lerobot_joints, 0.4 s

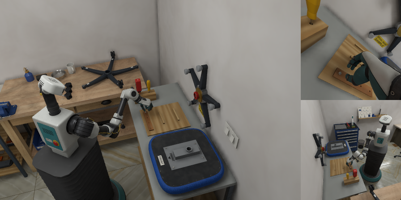R joints 39 0 89 -30 -100 40, 566 -311 69, -1 -1 -100, 62 -79 0, 19, tips 15 30 124, 24 64 125, 6 64 125, -9 40 66, -21 39 59. Torso joints 328. Base. Camera -663 -1017 1337, 68 37 -64, 42 -90 -7
{"j1.pos": 39.2, "j2.pos": -0.2, "j3.pos": 89.1, "j4.pos": -29.7, "j5.pos": -99.6, "j6.pos": 39.8, "grip.pos": 20, "thumb_x.pos": 14.7, "thumb_y.pos": 29.8, "thumb_z.pos": 124.4, "index_x.pos": 23.9, "index_y.pos": 64.1, "index_z.pos": 125.3, "middle_x.pos": 5.9, "middle_y.pos": 64.1, "middle_z.pos": 125.5, "ring_x.pos": -9.5, "ring_y.pos": 40.2, "ring_z.pos": 65.6, "little_x.pos": -21.3, "little_y.pos": 39.2, "little_z.pos": 59.2, "t1.pos": 328.2, "forward.pos": 0.0, "left.pos": 0.0, "turn_left.pos": 0.0}

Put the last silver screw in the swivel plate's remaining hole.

{"j1.pos": 37.8, "j2.pos": -2.6, "j3.pos": 87.9, "j4.pos": -30.3, "j5.pos": -96.7, "j6.pos": 40.8, "grip.pos": 20, "thumb_x.pos": 14.7, "thumb_y.pos": 29.8, "thumb_z.pos": 124.4, "index_x.pos": 23.9, "index_y.pos": 64.8, "index_z.pos": 125.4, "middle_x.pos": 5.9, "middle_y.pos": 64.8, "middle_z.pos": 125.4, "ring_x.pos": -9.5, "ring_y.pos": 40.2, "ring_z.pos": 65.7, "little_x.pos": -21.4, "little_y.pos": 38.9, "little_z.pos": 58.9, "t1.pos": 328.2, "forward.pos": 0.1, "left.pos": 0.2, "turn_left.pos": 0.0}
